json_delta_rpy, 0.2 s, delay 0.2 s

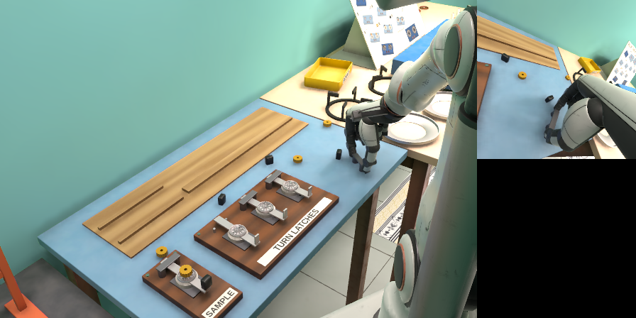R 496 -195 26, 0 1 -100, 98 -18 0, 28, tips 21 32 177, 21 101 178, 9 62 95, -14 58 85, -30 58 77. Base. Camera -288 490 736, 75 -34 -57, -44 -90 -4

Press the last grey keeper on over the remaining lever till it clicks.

{"arm": {"position": {"x": -0.4, "y": 1.8, "z": 10.1}, "rotation": {"roll": 0.0, "pitch": 0.0, "yaw": -0.5}, "grip": 0.10, "middle": {"middle_x": 0.0, "middle_y": 0.5, "middle_z": -1.6}, "ring": {"ring_x": -0.6, "ring_y": 1.0, "ring_z": -1.0}, "little": {"little_x": -0.3, "little_y": 0.6, "little_z": -1.1}}}
